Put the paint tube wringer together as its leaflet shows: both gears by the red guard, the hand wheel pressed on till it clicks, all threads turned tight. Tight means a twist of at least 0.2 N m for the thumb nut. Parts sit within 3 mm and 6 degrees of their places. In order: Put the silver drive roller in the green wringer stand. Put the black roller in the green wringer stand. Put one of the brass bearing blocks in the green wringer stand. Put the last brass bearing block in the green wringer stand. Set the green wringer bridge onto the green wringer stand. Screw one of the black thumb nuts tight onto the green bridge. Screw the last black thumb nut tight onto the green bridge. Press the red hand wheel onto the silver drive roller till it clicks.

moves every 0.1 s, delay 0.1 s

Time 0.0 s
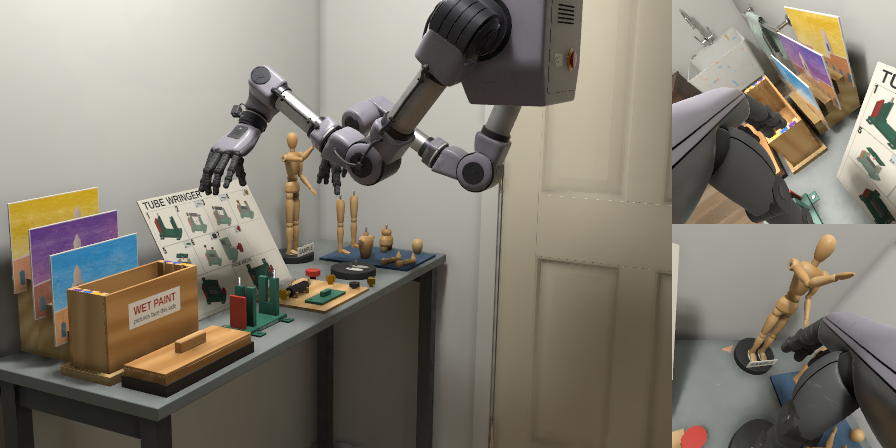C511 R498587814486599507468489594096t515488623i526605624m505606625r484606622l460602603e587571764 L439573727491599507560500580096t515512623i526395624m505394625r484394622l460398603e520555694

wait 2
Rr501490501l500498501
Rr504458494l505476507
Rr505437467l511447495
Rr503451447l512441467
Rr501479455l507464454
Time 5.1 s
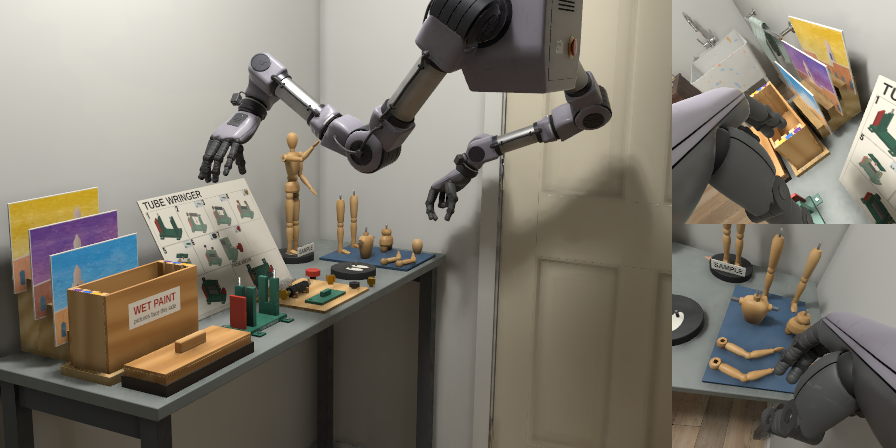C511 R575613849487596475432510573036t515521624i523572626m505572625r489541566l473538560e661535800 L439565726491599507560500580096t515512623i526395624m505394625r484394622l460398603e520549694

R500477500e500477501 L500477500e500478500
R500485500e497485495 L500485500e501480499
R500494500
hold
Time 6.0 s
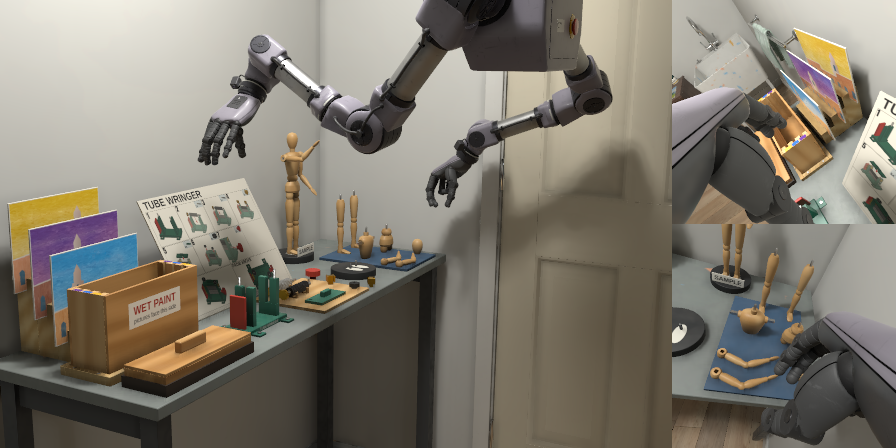C511 R575604849487596475432510573036t515521624i523572626m505572625r489541566l473538560e661525799 L439557726491599507560500580096t515512623i526395624m505394625r484394622l460398603e520539694

B500508517
L499499499 B500514529
B500520541
B501525551
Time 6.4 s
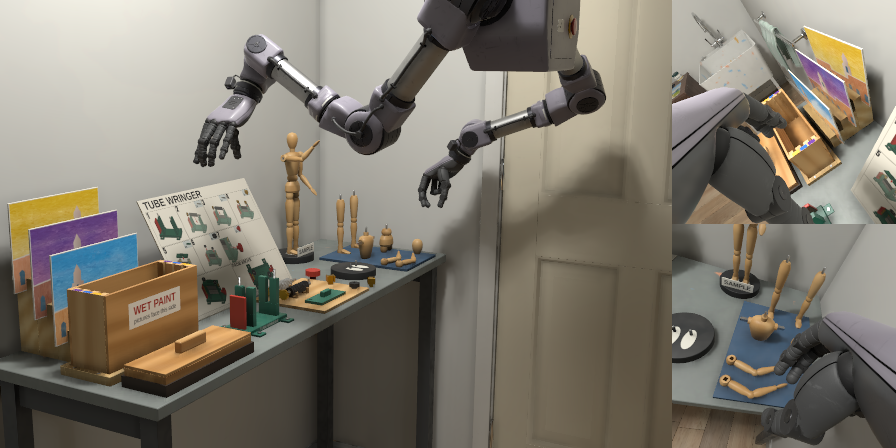C511 R567604845488596474429510570036t515521624i523572626m505572625r489541566l473538560e655525800 L437557717490599507556500583096t515512623i526395624m505394625r484394622l460398603e519539688

B502529560
B502532567
B501535574
B501537577
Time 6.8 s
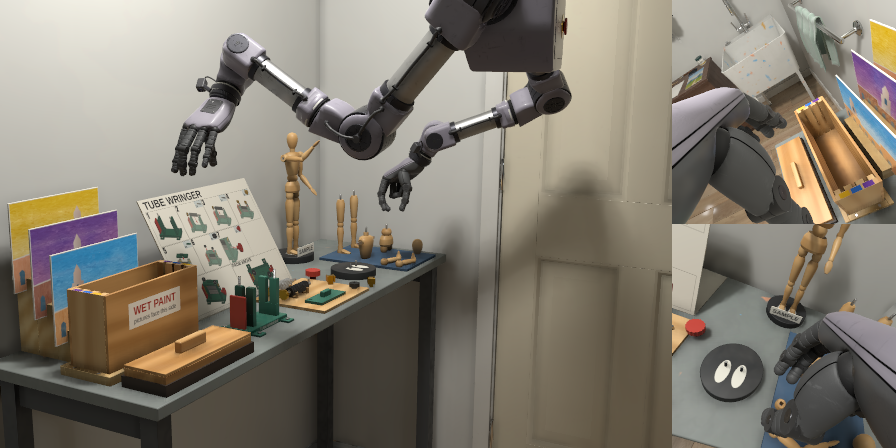C511 R536604829492596473418509557036t515521624i523572626m505572625r489541566l473538560e631525798 L430557680489599505541500591096t515512623i526395624m505394625r484394622l460398603e515539666

B501538580
B501538581
B500538580
B500537578
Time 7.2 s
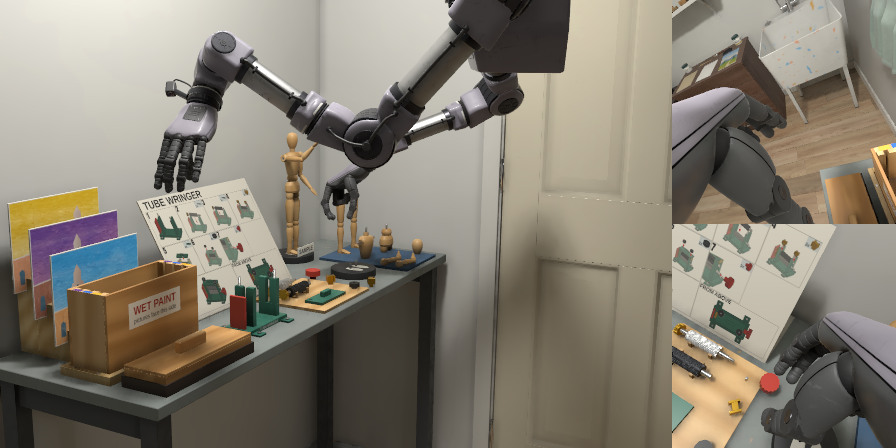C511 R500604798499596472407510537036t515521624i523572626m505572625r489541566l473538560e599526790 L430557629488599503520500598096t515512623i526395624m505394625r484394622l460398603e517539635

B501534571
R501499502 B502532567
B502528560
B501523549
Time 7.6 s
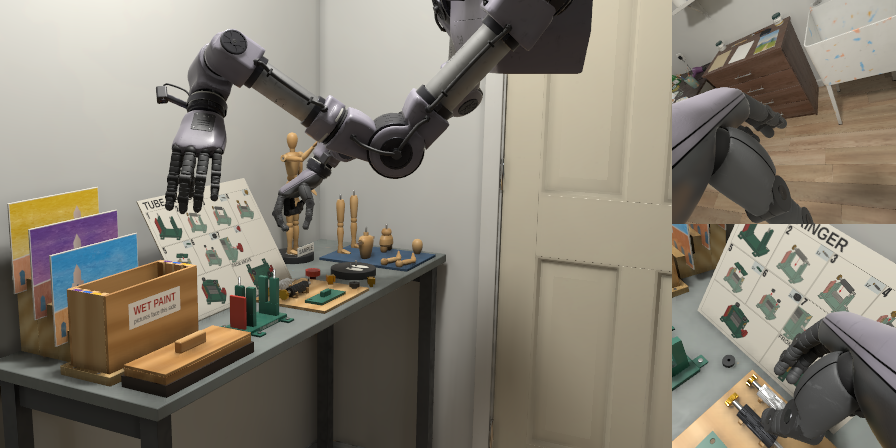C511 R474604762505596472402510516036t515521624i523572626m505572625r489541566l473538560e572525776 L442557583488599500498500600096t515512623i526395624m505394625r484394622l460398603e525539606

B501519540
B501513528
B501508516
hold
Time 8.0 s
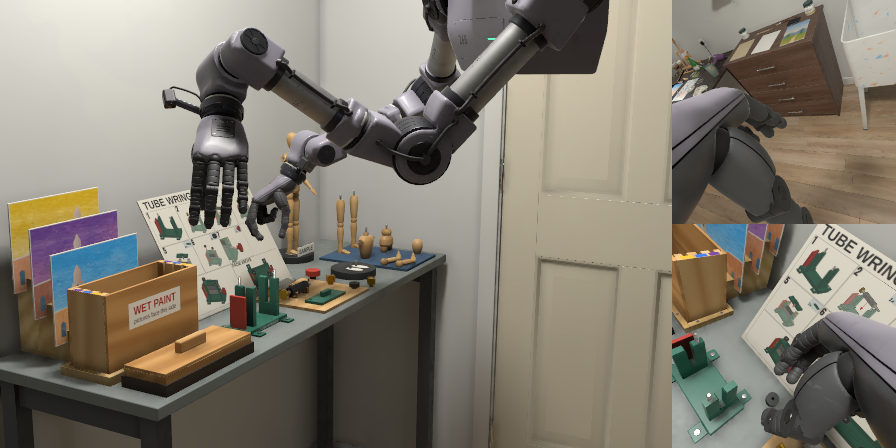C511 R463604740508596473401510504036t515521624i523572626m505572625r489541566l473538560e558525766 L453557558488599499486500599096t515512623i526395624m505394625r484394622l460398603e533539592

hold
hold
hold
hold
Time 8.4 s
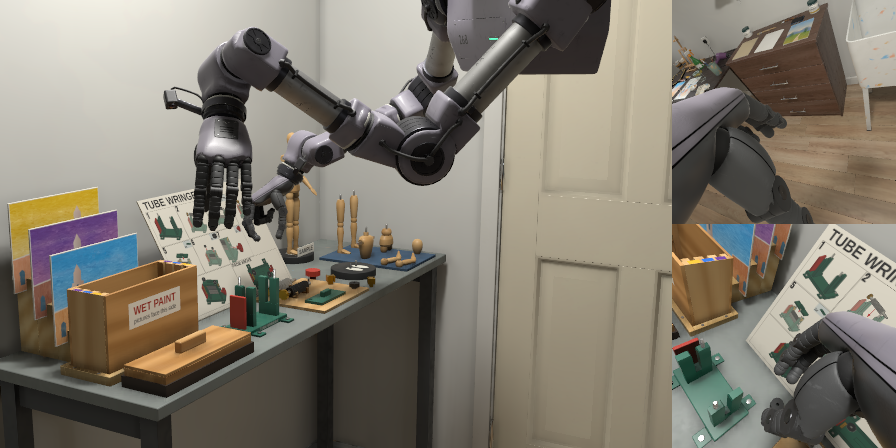C511 R462604739508596473401510503036t515521624i523572626m505572625r489541566l473538560e557525765 L453557556488599498485500599096t515512623i526395624m505394625r484394622l460398603e533539591

R508510522498497499500
R516520545497493497500
R520523559497492496500
R519522557496492497500
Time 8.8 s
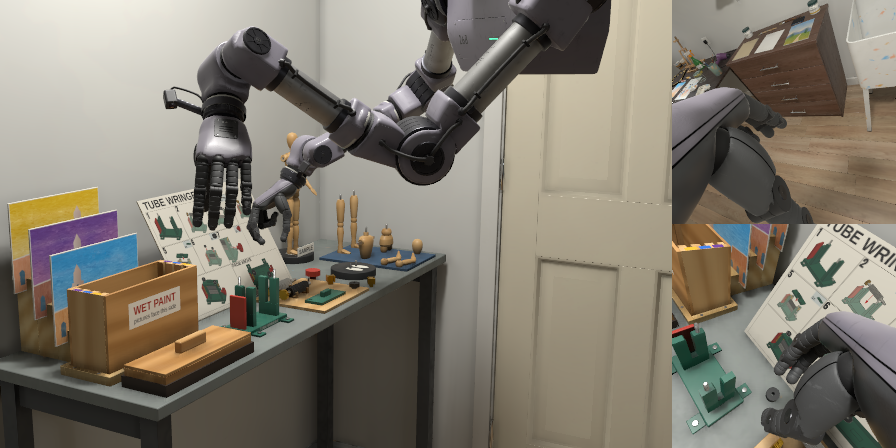C511 R466609747512595471401512498036t515521624i523572626m505572625r489541566l473538560e556521768 L454557556488599498485500599096t515512623i526395624m505394625r484394622l460398603e533539591

R518522554496492497500
R516519550496492497500
R511512530
R505505511499498500500
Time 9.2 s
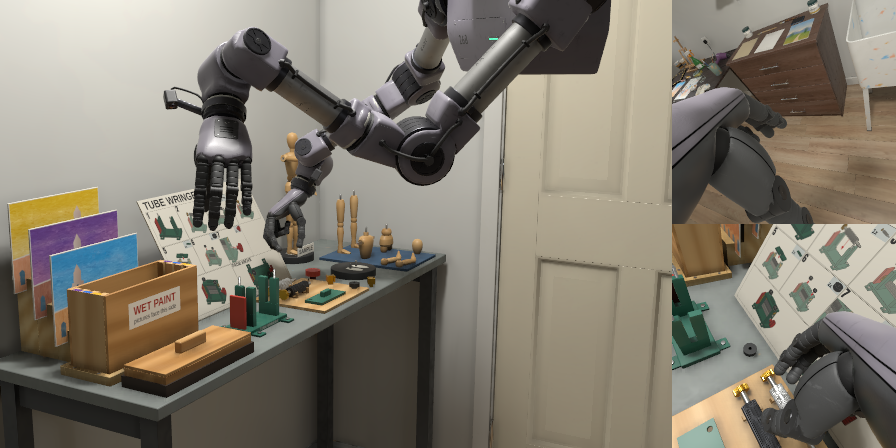C511 R473618770519593468402516486036t515521624i523572626m505572625r489541566l473538560e547519768 L454557556488599498485500599096t515512623i526395624m505394625r484394622l460398603e533539591

hold
R500500501
hold
hold
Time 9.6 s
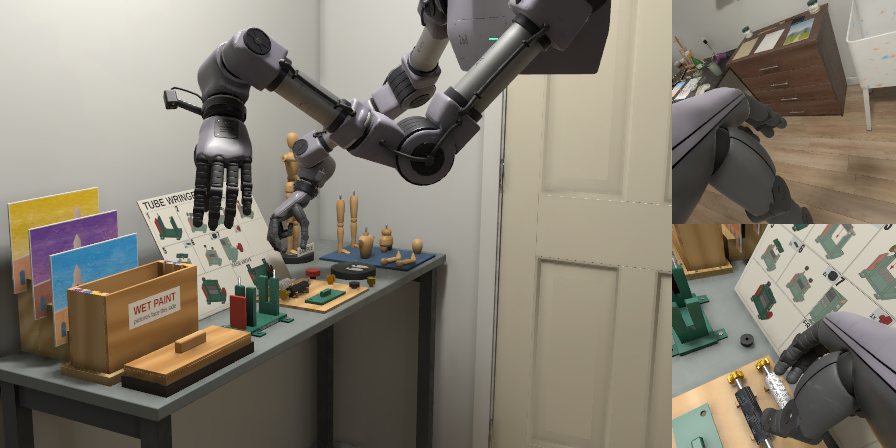C511 R475619773520592467402515484036t515521624i523572626m505572625r489541566l473538560e546520767 L453557556488599498485500599096t515512623i526395624m505394625r484394622l460398603e533539591

R497507499506506499500
R494513497512513499500
R492516494515516499500
R491516494516516500500
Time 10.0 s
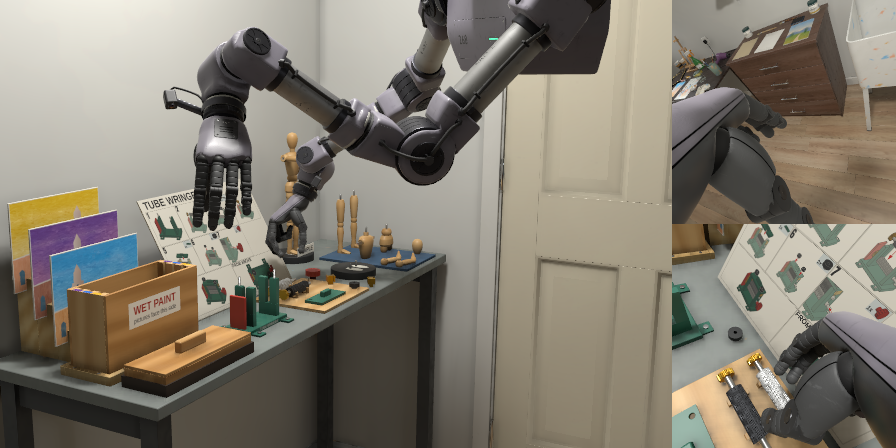C511 R473622773518595475402518498036t515521624i523572626m505572625r489541566l473538560e549522767 L453557556488599498485500599096t515512623i526395624m505394625r484394622l460398603e533539591

R489515495516517501500
R489516494516517501500
R489517494516517501500
R489522495518518501500
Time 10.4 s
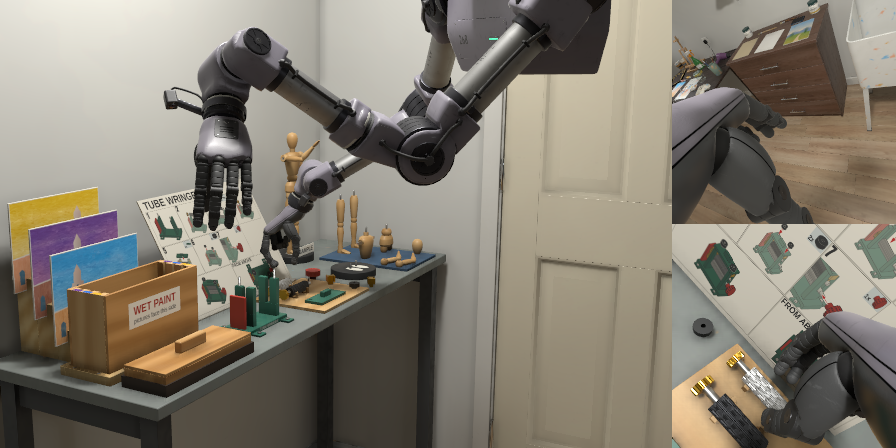C511 R469629771515599493404516524036t515521624i523572626m505572625r489541566l473538560e554534757 L454557556488599498485500599096t515512623i526395624m505394625r484394622l460398603e533539591

R489529496520521500500
R492530495516516500500
R497526497
R502519501503502500500
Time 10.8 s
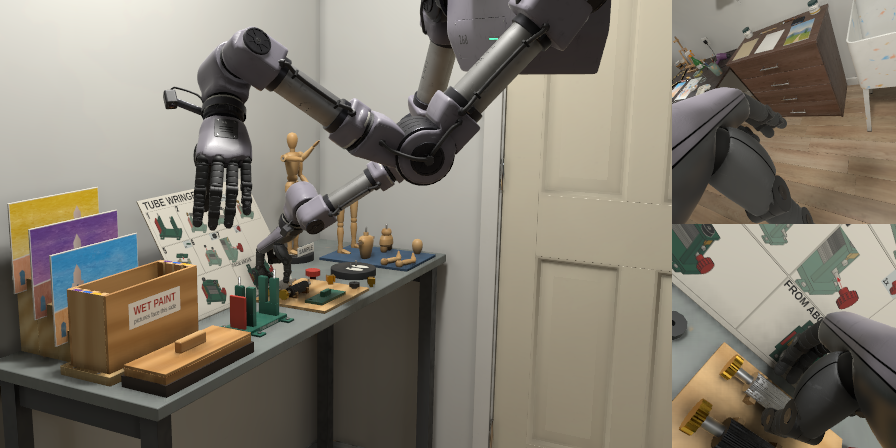C511 R465640770516598511413508549036t515521624i523572626m505572625r489541566l473538560e548548738 L453557556488599498485500599096t515512623i526395624m505394625r484394622l460398603e533539591

hold
hold
hold
hold
hold
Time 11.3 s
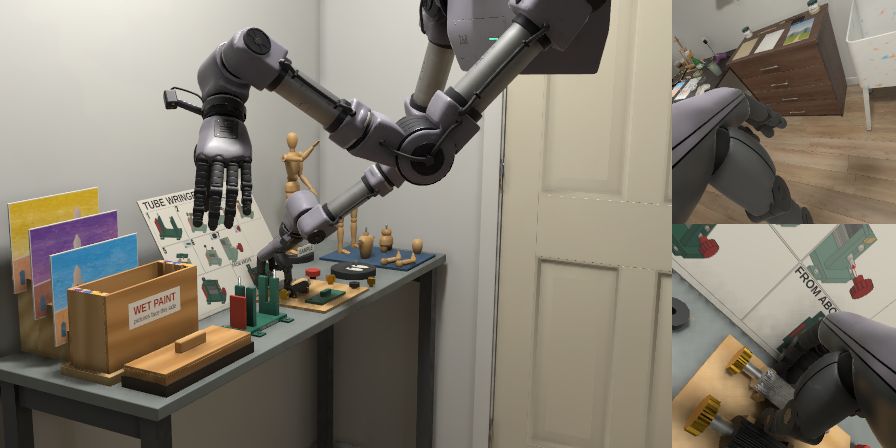C511 R466643771516598513414507550036t515521624i523572626m505572625r489541566l473538560e545550734 L453557556488599498485500599096t515512623i526395624m505394625r484394622l460398603e533539591

Rt500502500i500496499m500498500
Rt500505500i499493499m500496500
Rm500496500
Rt500504500i500501500m500495500
Rt500503500m500496500
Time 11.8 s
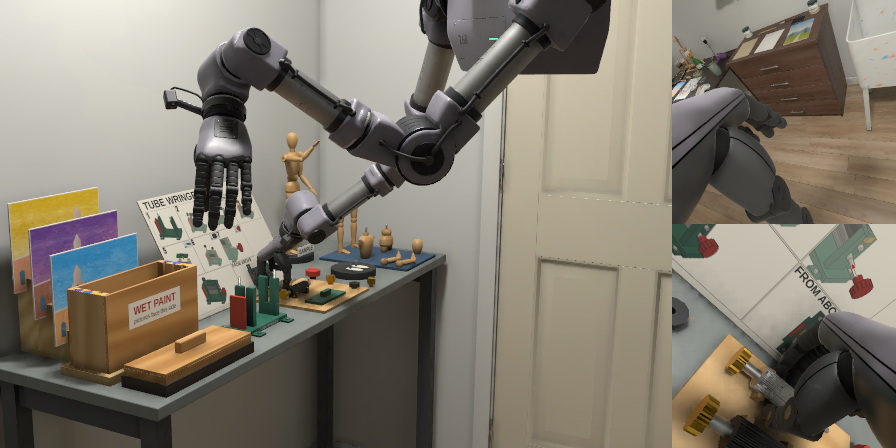C511 R466643771516598513414507550027t515526624i522567625m505568625r489541566l473538560e545550734 L453557556488599498485500599096t515512623i526395624m505394625r484394622l460398603e533539591

Rt500503500m500495500
Rt500504500m500498500
Rt500504500m500501500
Rt500504499i500498500m500497499
Rt501511497i500494499m500492497r500500497l500500498
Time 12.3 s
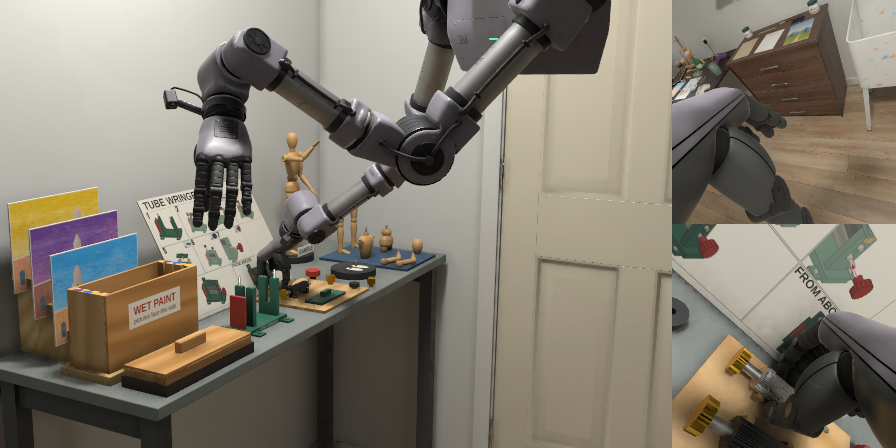C511 R466643771516598512414507550024t515529624i523570625m505566626r489541566l473538560e545550734 L453557556488599498485500599096t515512623i526395624m505394625r484394622l460398603e533539591

Rt502518494i499490498m500488496
Rt502518494r500500497l500500497
R500497499t501516495i500495499m500488496r500500497
R499487497t501512496i500497499m500490496l500500498
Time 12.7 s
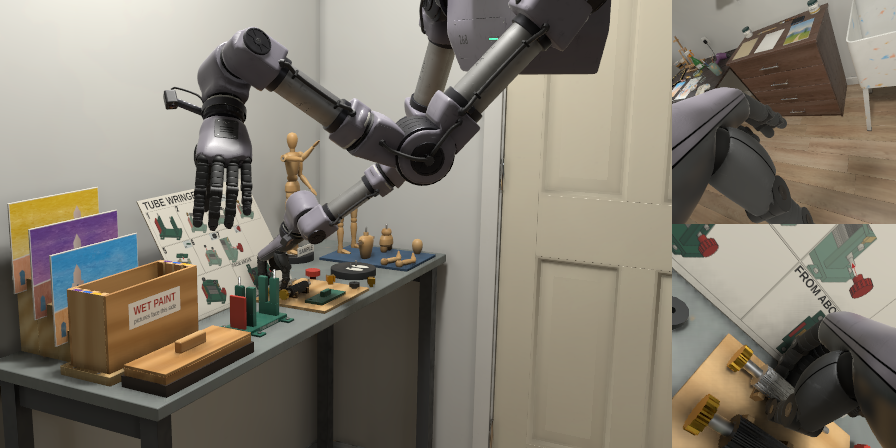C511 R466643771516598513414507550019t516531624i522565625m505565625r489541563l473538558e545550734 L454557556488599498485500599096t515512623i526395624m505394625r484394622l460398603e533539591

R498475492t501513496i500496499m500489496r500500497l500500498
R496465478500499500500t501515495i500495499m500488495r500501497l500500498
R494459464500498499500t501518494i500494498m500487495l500500498
R492458455500497498500t501519494r500501497l500501498
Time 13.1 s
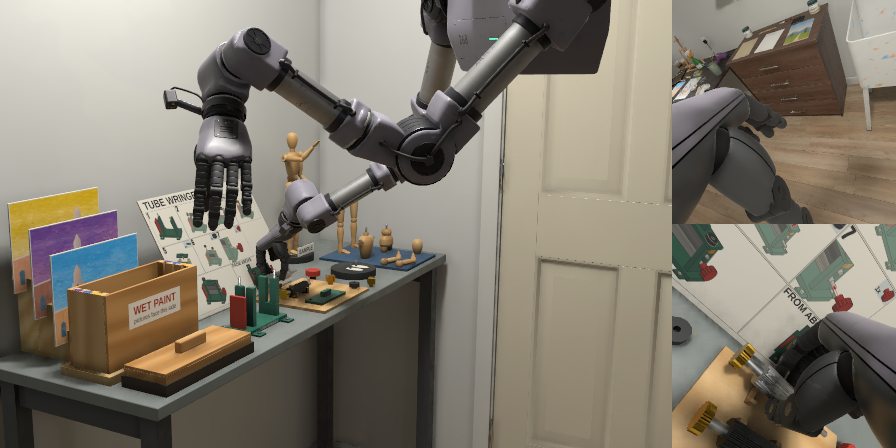C511 R465634767515598513413507550019t516531624i522566625m505564626r488541559l473538555e551548738 L454557556488599498485500599096t515512623i526395624m505394625r484394622l460398603e533539591

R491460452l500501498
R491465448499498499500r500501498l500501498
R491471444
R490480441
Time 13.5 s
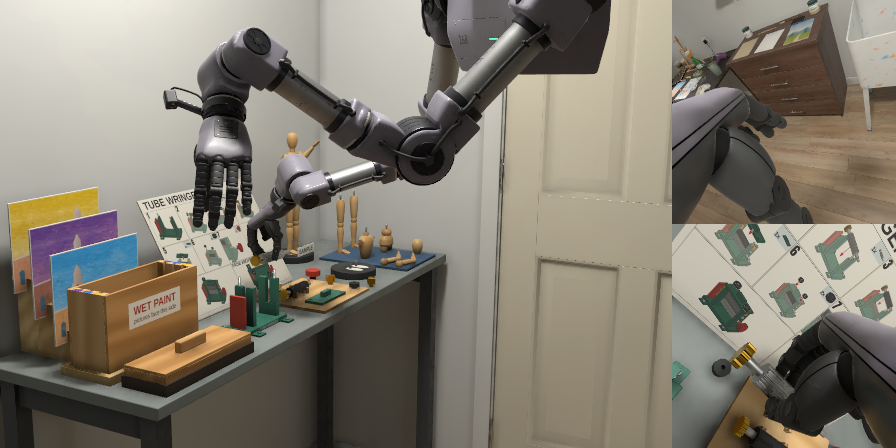C511 R462617747516598513412508547018t516532624i522566624m505564626r488542556l473539552e555550735 L453557556488599498485500599096t515512623i526395624m505394625r484394622l460398603e533539591

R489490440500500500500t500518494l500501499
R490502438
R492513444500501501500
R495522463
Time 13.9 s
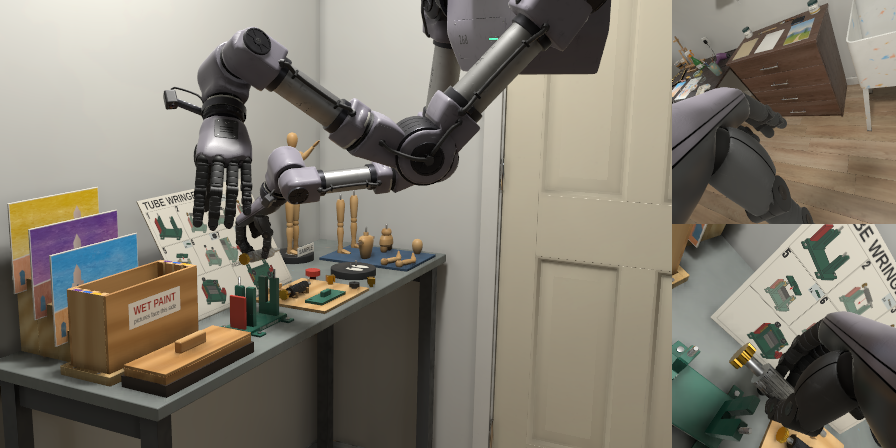C511 R457613723516598513412508547018t516532624i522565624m505564626r488543556l472540551e553557715 L453557556488599498485500599096t515512623i526395624m505394625r484394622l460398603e533539591

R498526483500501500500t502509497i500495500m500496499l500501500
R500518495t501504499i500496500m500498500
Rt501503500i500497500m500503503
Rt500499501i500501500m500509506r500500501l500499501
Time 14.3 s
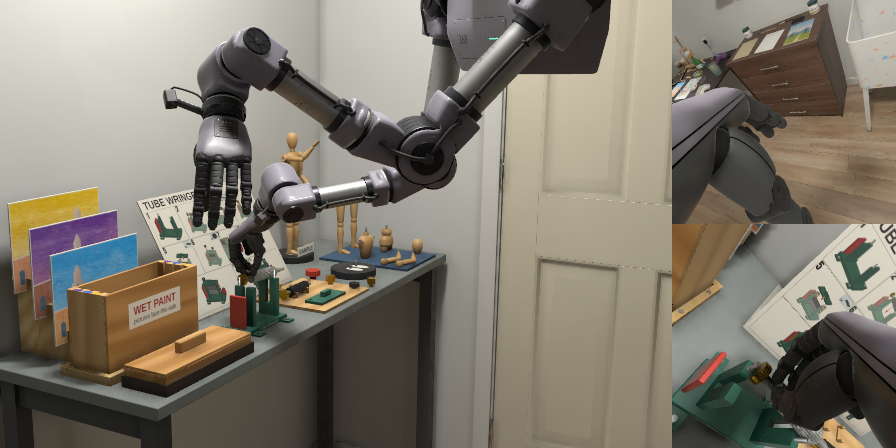C511 R455619712515598513412507548000t516542621i522560624m505547618r488543556l472540551e550559703 L453557556488599498485500599096t515512623i526395624m505394625r484394622l460398603e533539591

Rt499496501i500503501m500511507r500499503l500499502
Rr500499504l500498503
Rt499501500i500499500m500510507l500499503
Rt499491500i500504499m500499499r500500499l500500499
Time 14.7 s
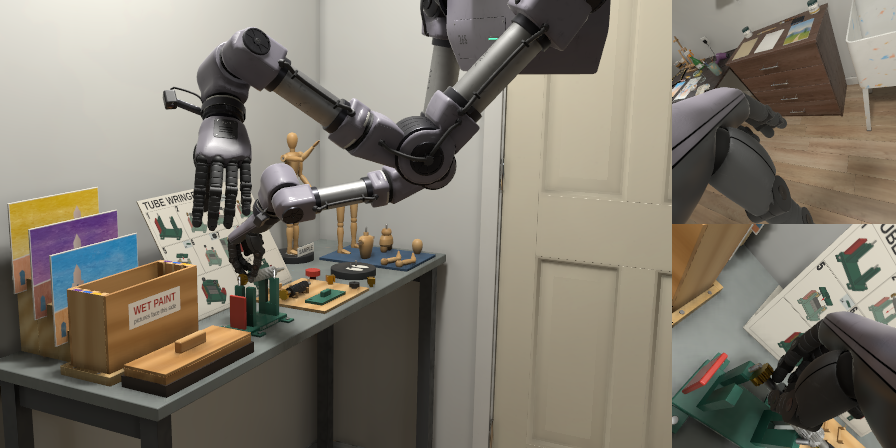C511 R455619712514598513412506548001t517538622i522563625m505546617r488542559l472539553e550559703 L453557556488599498485500599096t515512623i526395624m505394625r484394622l460398603e533539591

R505509501t499491500i500504500
Rt499491500i500504500
Rt499491500i500504500m500502503
Rt499496500i500505500m500502502
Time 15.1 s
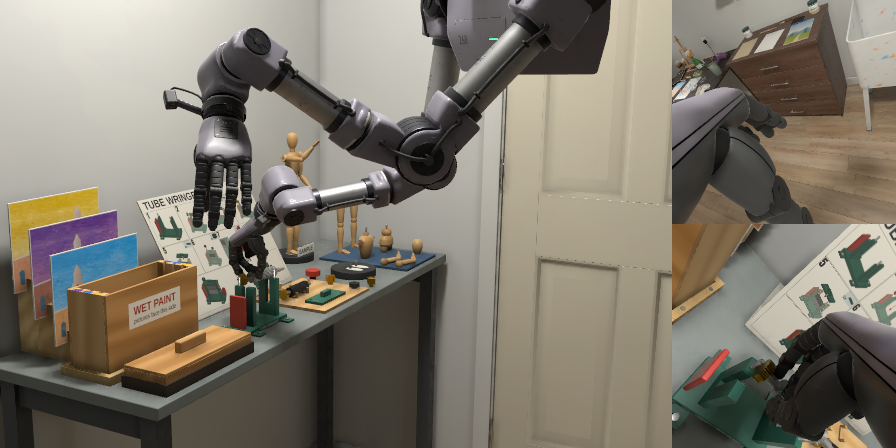C511 R455621712515598513412507548010t515530623i522567625m505542613r488542558l472539552e550559703 L453557556488599498485500599096t515512623i526395624m505394625r484394622l460398603e533539591

hold
Rt500501500
hold
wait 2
R503496501t500497502i500499501m500527512r500499506l500499505
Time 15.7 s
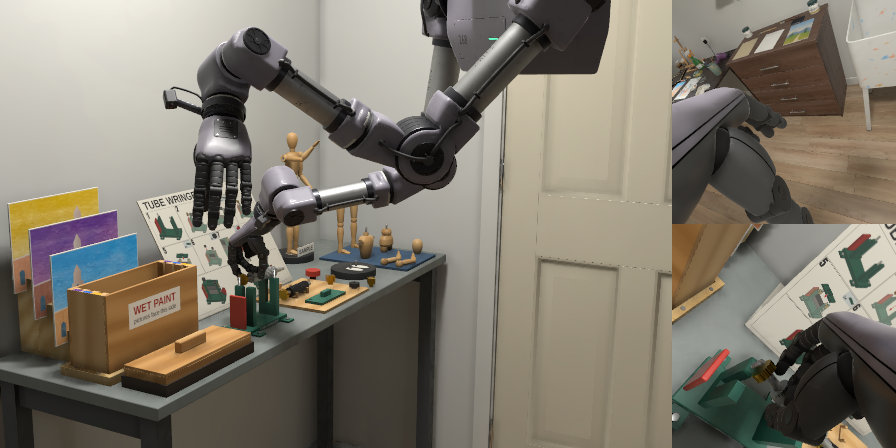C511 R455621712515598513412507548015t515526623i523572625m505541612r488542558l472539552e550559703 L453557556488599498485500599096t515512623i526395624m505394625r484394622l460398603e533539591

R503488502499501500500t500495502i500501501m500539514
R503487507499504500500m500541511r500499506l500499505
R503490512499508501500m500513502r500499504l500499504
R503494514499510501500m500496499
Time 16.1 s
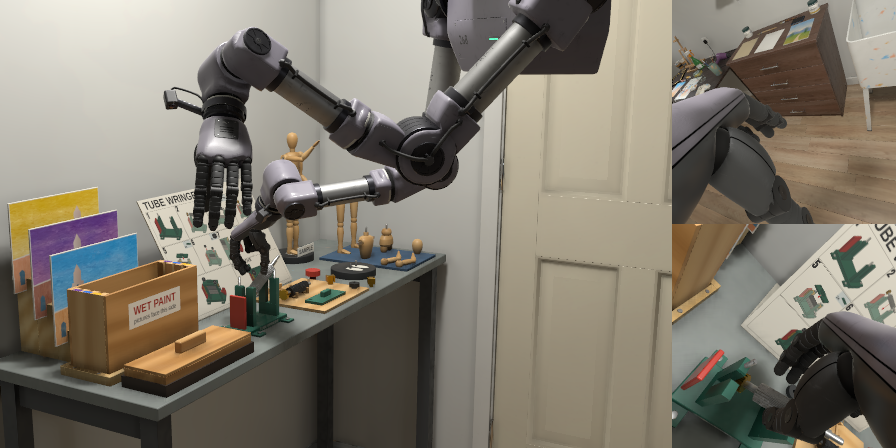C511 R456617713515598512414507550038t514522624i523572626m505578626r489540564l473538557e551559704 L454557556488599498485500599096t515512623i526395624m505394625r484394622l460398603e533539591

R504496513499509500500m500491499r500500501
R502498508499506500500
Rm500498500
Rm500499500
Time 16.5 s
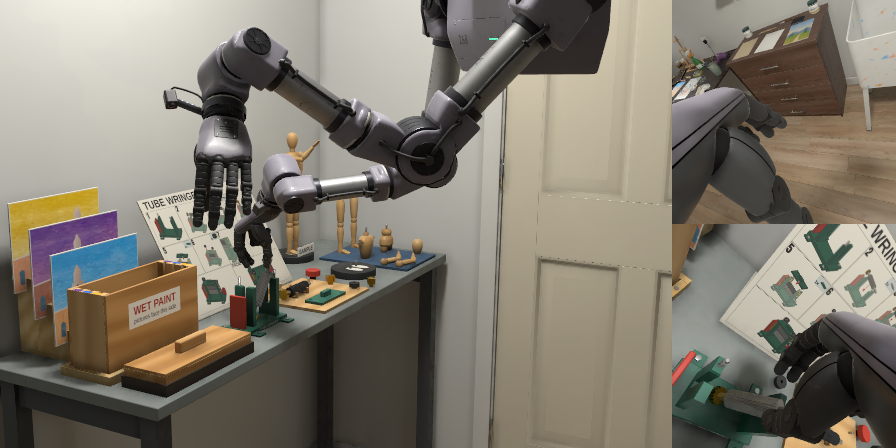C511 R458615718516598508420507560037t514521625i523572626m505574625r489540566l473537560e551558708 L453557556488599498485500599096t515512623i526395624m505394625r484394622l460398603e533539591

R500500500
hold
hold
R498510494514499494500
R496520489527498488500
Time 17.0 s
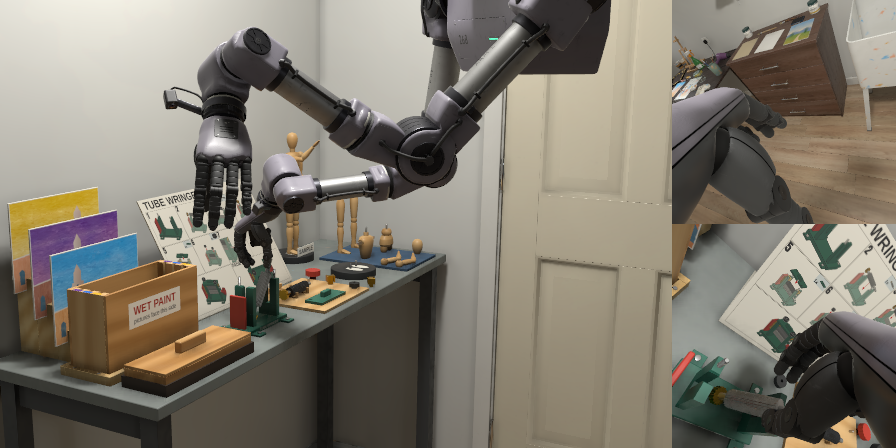C511 R458615718516598510420507560036t514521625i523572626m505573625r489540566l473537560e551558708 L454557556488599498485500599096t515512623i526395624m505394625r484394622l460398603e533539591

R494525482532497485500
R496525487530496486500
R500522495522496491500
R503518501512498495500
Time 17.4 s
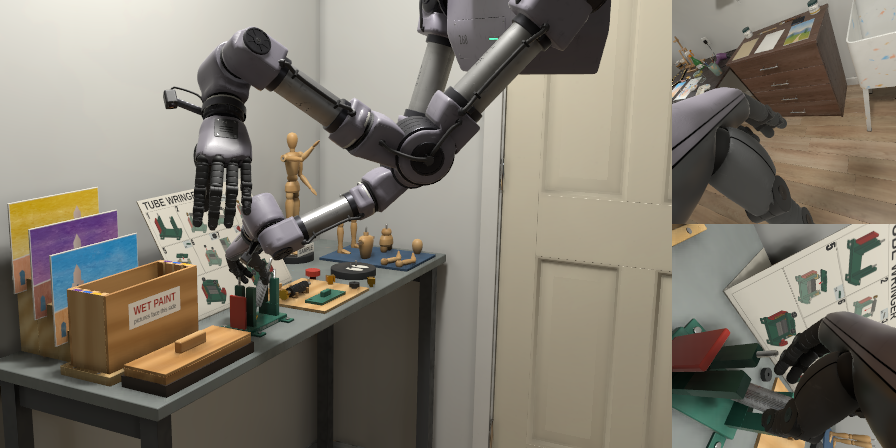C511 R457625714533580550418498558036t514521625i523572626m505573625r489540566l473537560e537557690 L453557556488599498485500599096t515512623i526395624m505394625r484394622l460398603e533539591

R505514507
R505512509
R504508506
hold
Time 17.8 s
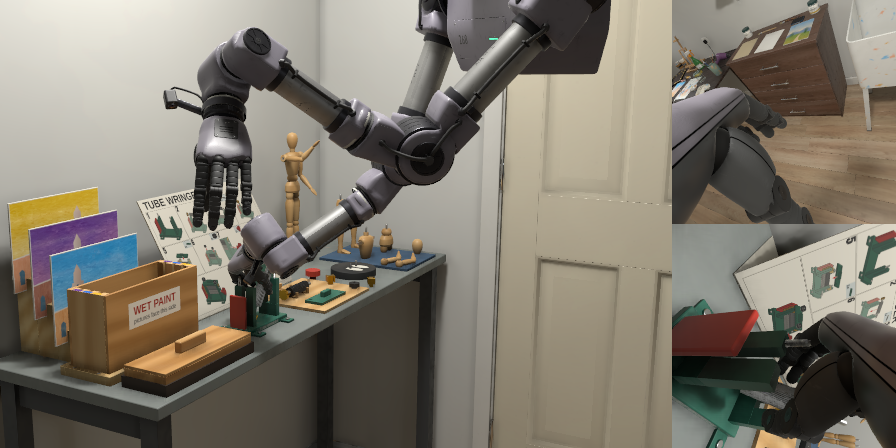C511 R459630717535576555418496557036t514521625i523572626m505573625r489540566l473537560e532555689 L453557556488599498485500599096t515512623i526395624m505394625r484394622l460398603e533539591

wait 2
Rt501502500i500498500m500499500
Rt501505500i500495500m500495500
Rt500506500i499494500m500495500
Rt500505500i499494500m500495500
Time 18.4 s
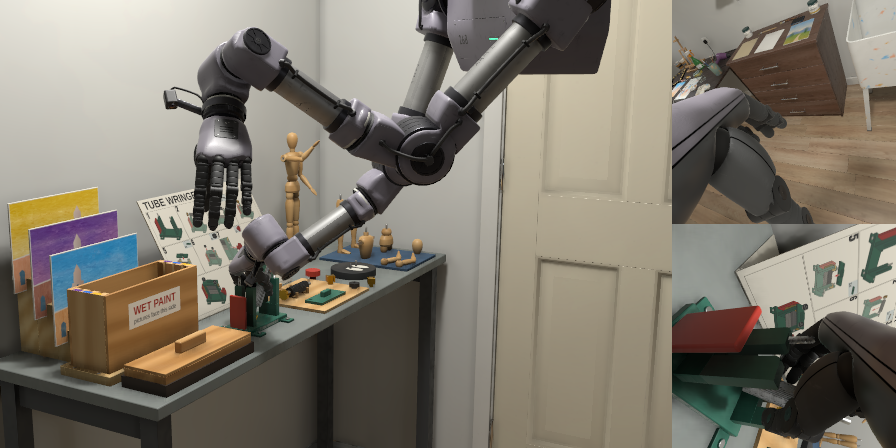C511 R459631717535576555418496557033t515523625i523570626m505571625r489540566l473537560e533555689 L453557556488599498485500599096t515512623i526395624m505394625r484394622l460398603e533539591

Rt500505500i499494500m500495500
Rt500505500i499494500m500495500
Rt500505500i500500499m500495500
Rt500503499i500497499m500499499
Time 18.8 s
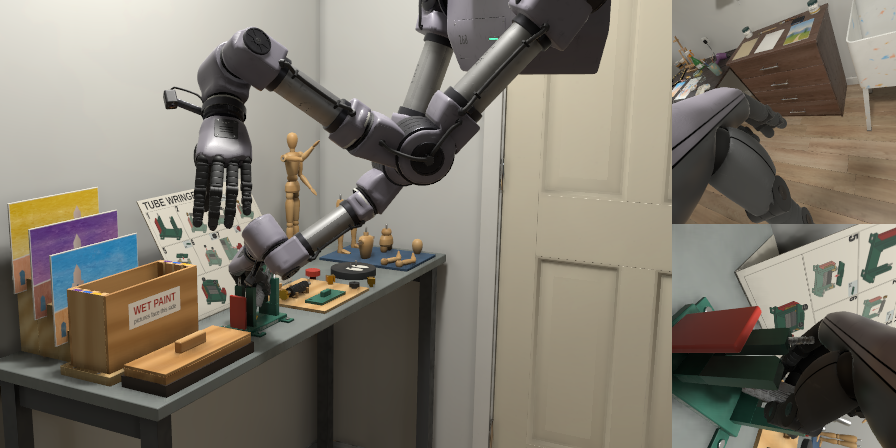C511 R459631717535576555418496557021t515528625i522564626m505565626r489540566l473537560e533555689 L453557556488599498485500599096t515512623i526395624m505394625r484394622l460398603e533539591

Rt501512497i499493498m500495498r500500498l500501498
Rt502519493i499488497m500492496r500500497l500500497
Rt502522492i499487496m500490496r500500497
R501493501i499487496m500489496r500500497l500500498
R501484502498499501500r500500497l500500498
